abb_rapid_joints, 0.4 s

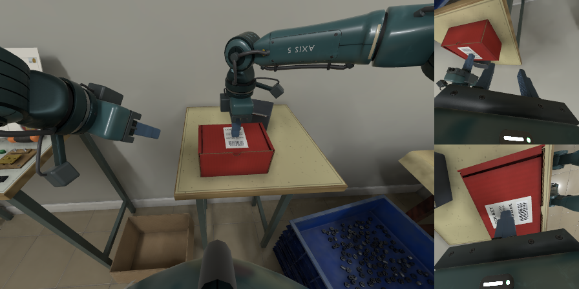R joints 116 16 -114 83 -65 77 -35, 504 -51 106, 5 1 -100, -100 -7 -5, 0. L joints 141 61 -117 142 -101 59 63, 396 153 194, 65 -27 -71, 40 92 1, 50. Torso joints 325. Base. Head 0 41. Camera 113 0 401, 75 0 -66, 0 -100 0
T_ROB_R: MoveAbsJ [115.8,15.9,-113.9,82.8,-65.0,76.8,-35.0], vmax, fine, tool0;
T_ROB_R: g_MoveTo 0.0;
T_ROB_L: MoveAbsJ [140.9,61.2,-117.1,142.3,-100.7,59.2,63.5], vmax, fine, tool0;
T_ROB_L: g_MoveTo 49.8;
Set_torso [325.3];
Set_base [0.0,0.0,0.0];
Set_head [0.1,41.2];

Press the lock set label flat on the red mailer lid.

T_ROB_R: MoveAbsJ [117.8,18.4,-113.5,90.3,-65.2,75.9,-30.5], vmax, fine, tool0;
T_ROB_R: g_MoveTo 0.3;
T_ROB_L: MoveAbsJ [140.9,61.2,-117.1,142.2,-100.6,59.2,63.4], vmax, fine, tool0;
Set_base [0.2,0.0,0.0];
